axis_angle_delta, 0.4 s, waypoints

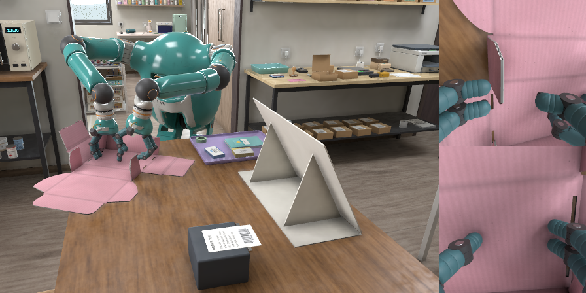R 578 -86 18, 1 -1 -100, -7 -100 1, 71, tips 0 -42 145, 12 45 146, -12 46 146. L 656 48 71, 0 -28 -96, -5 -96 28, 43, tips 0 30 130, 12 -29 131, -12 -29 131. Base. Camera 1648 544 545, -91 -18 -38, -20 98 2

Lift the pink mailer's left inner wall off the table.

right position: -0.2 -0.1 -1.7; rotation: 0.56 0.55 0.62 1.0; gripper: 7.2; thumb: 0.0 -0.2 0.1; index: 0.0 -0.1 0.1; middle: 0.0 -0.2 0.0
left position: -4.3 7.9 0.2; rotation: 0.98 0.19 0.02 2.0; gripper: 4.2; thumb: 0.0 0.0 0.0; index: 0.0 0.1 0.0; middle: 0.0 0.0 0.0
